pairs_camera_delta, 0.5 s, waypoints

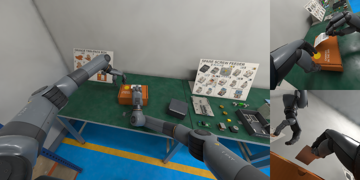R 3 -9 724, 2 -55 83, 1 -83 -55, 0, tips 17 40 123, 24 52 125, 6 52 125, -13 47 120. L -115 -49 777, 8 79 61, -91 31 -29, 45, tips 17 -16 124, 26 -77 125, 6 -78 125, -15 -78 121. Base. Head 9 43. Camera 1442, 0 -73 -68

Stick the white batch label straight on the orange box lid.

R: position x=+0 y=+7 z=+5 rotation rx=+0.0 ry=+0.4 rz=+0.3 thumb thumb_x=+2 thumb_y=+14 thumb_z=-6 index index_x=-1 index_y=-8 index_z=-3 middle middle_x=+0 middle_y=-5 middle_z=-3 ring ring_x=+0 ring_y=+0 ring_z=+0 | L: position x=+22 y=+6 z=+2 rotation rx=+1.0 ry=+0.4 rz=+1.1 grip=-1 thumb thumb_x=+0 thumb_y=+0 thumb_z=+0 index index_x=+0 index_y=+0 index_z=+0 middle middle_x=+0 middle_y=+0 middle_z=+0 ring ring_x=+0 ring_y=+0 ring_z=+0 | base forward=+0 left=+0 turn_left=+0.0 | head pan=+0.2 tilt=+0.0
